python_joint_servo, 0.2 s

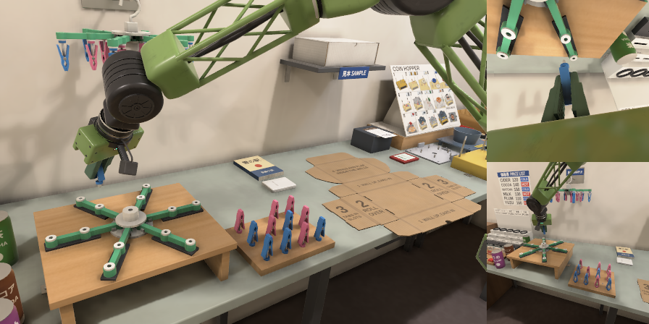R joints -10 45 76 -35 36 -119, 1105 97 169, 49 -26 -83, 45 89 -1, 12. Torso joints 553. Base. Camera 752 712 497, 8 -92 -40, -99 -11 7
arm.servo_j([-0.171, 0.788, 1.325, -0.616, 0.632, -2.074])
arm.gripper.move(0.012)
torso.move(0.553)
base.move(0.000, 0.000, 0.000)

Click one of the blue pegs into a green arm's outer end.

arm.servo_j([-0.160, 0.805, 1.309, -0.551, 0.569, -2.218])
arm.gripper.move(0.000)
